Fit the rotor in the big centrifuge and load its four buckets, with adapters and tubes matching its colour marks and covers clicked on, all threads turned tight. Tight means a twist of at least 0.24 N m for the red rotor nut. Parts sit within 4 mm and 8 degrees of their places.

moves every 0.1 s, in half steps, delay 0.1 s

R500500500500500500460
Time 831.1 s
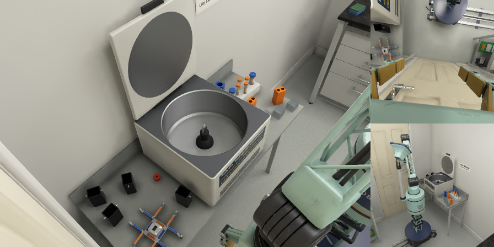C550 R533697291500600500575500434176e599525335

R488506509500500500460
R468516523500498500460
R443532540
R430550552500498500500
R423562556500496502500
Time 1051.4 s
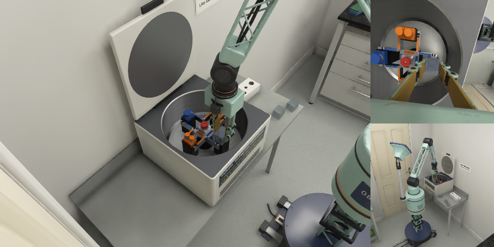C550 R522734430501600501574500433044e567542414

hold
R502522500
R502512500
R500502500
R500494500
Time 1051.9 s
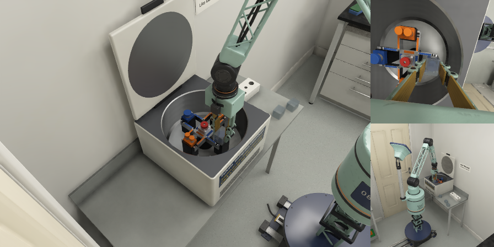C550 R522735430500600499574500433043e568542415

R500488500
R500484500
R500488500
hold
hold
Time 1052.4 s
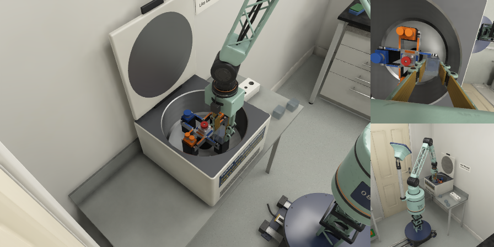C550 R522732430500600500574500433043e569541414

R500504500
R500508500
R500512500
R500510500
R500506500
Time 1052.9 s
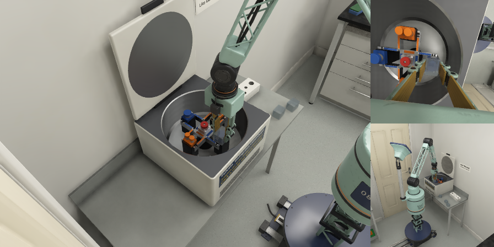C550 R522734430500600500574500433043e568542415

hold
hold
R500502500502500499514
hold
hold
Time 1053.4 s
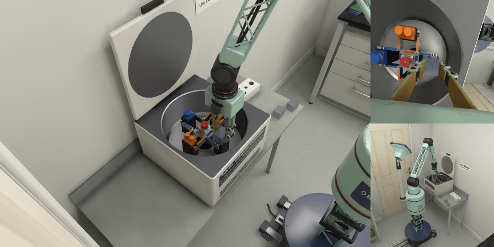C550 R522735430500600500574500433054e567542415

hold
hold
hold
R500474500
R505448503
R524434520
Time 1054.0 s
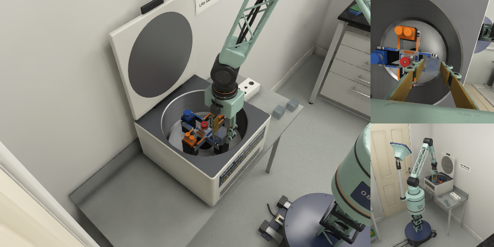C550 R522733430500600500574500433058e569541414

R544444541
R562460560
R576474569498500500505
R581486574
R583492577
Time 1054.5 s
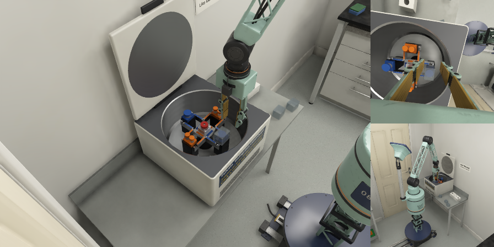C550 R536720443499600499575501433058e587530422

R581494574
R581498574
R584506573
R584514573
R581530568
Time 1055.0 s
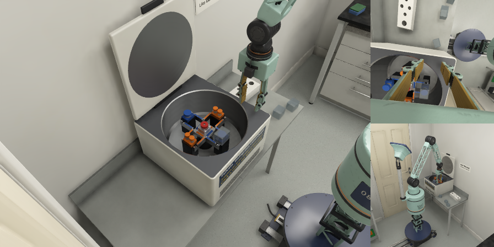C550 R555719460498600499575500433063e598528432

R575546565
R569564557
R564576552
R562578551
R563574554
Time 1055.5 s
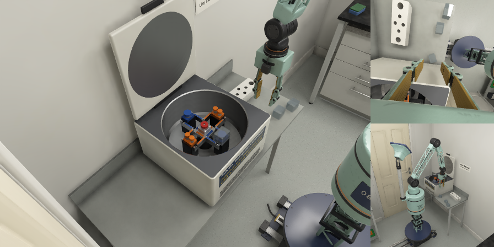C550 R574732476498600498574500433063e601535452

R569568557
R568566559
R570566560
R568566559
R563566554
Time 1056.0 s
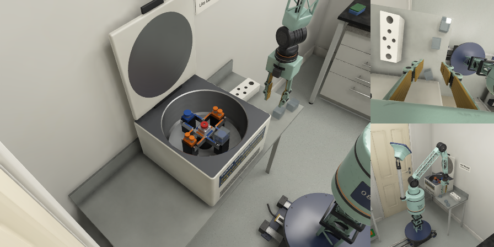C550 R591750491499600499574500433063e604549475

R556564550
R541558534
R526546519
R511528507
R502512500
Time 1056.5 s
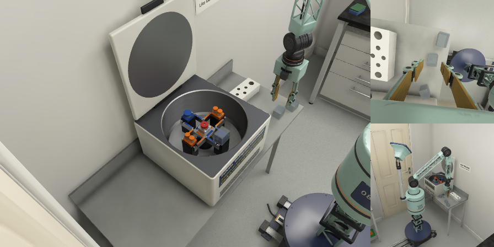C550 R604764502500600499574499433063e609562492

hold
hold
hold
R500500500500500500500
R500514500
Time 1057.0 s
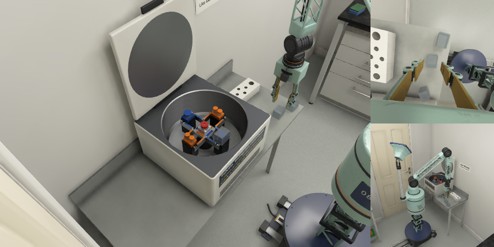C550 R604765502500600500574500433063e609563493

R500540500
R498560501
R498564501
R500556500
R500548500
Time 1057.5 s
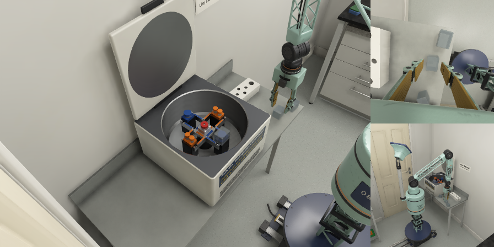C550 R604777502500600499574499433063e604576501

R500532500
R500516500
hold
hold
R500498500500500500460
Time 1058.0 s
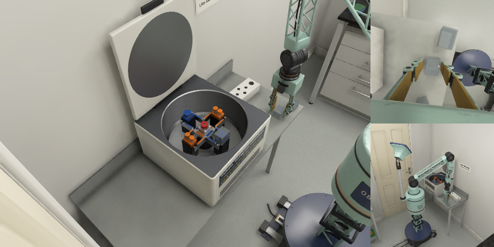C550 R604783502500600500574500433063e603580504

R500498500500500500460
R500500500500500500460
R500502500500500500460
R500500500500500500460
R500500500500500500490
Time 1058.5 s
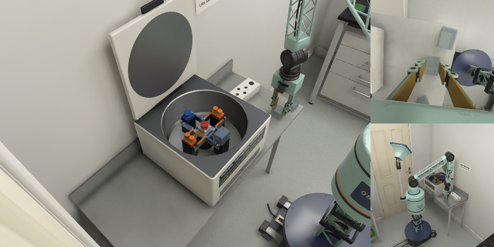C550 R604783502500600500574500433043e603580504

R500500500500500500490
R500500500500500500490
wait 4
R496480499
R490456498
R475432494
R459420490
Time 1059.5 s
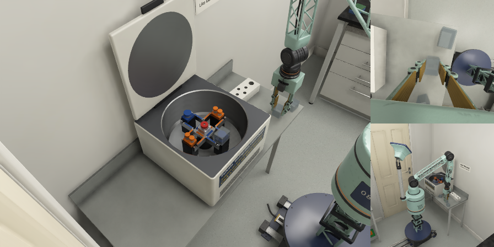C550 R603777501500600500574500433043e603572498

R447412488
R440408486
R438410485
R434410485
R432412484
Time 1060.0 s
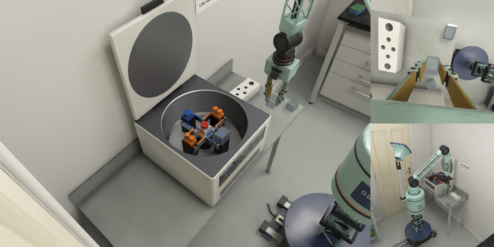C550 R590756498500600500574500433043e601555481

R430414482
R429418479
R425420478
R421422477
R420428475
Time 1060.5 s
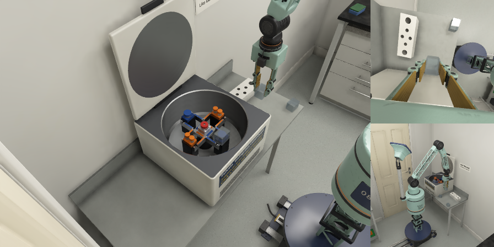C550 R572734493501600501574500433043e600540460

R414436472
R409444468
R406454464
R402464461
R399476458
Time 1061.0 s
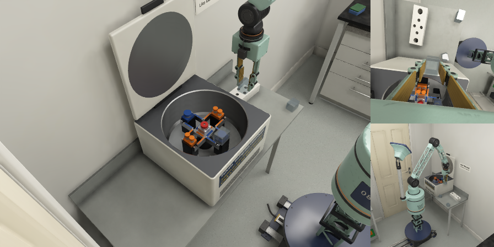C550 R549717485501600501574500433043e596533444

R397486457
R397494459
R395500459
R394506461
R394508461
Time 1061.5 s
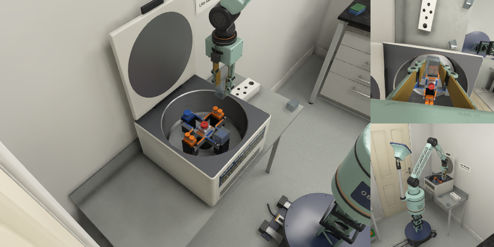C550 R523713474502600500574499433043e584537435

R392510462
R393514465
R401520469
R410528471
R435532479
